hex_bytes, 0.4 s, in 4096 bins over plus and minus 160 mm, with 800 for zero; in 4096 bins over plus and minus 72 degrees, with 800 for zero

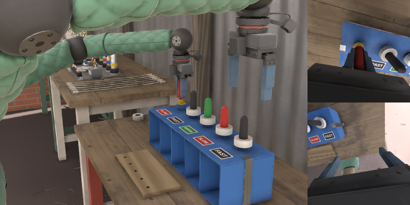R 205 212 793, 0 100 0, 37 0 -93, 110. L 100 391 1405, 0 100 1, 37 1 -93, 22. Base. Camera 611, -1 29 96, 100 2 0

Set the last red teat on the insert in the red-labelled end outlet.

8008008008008008000008057FE857800800800CEE800800800
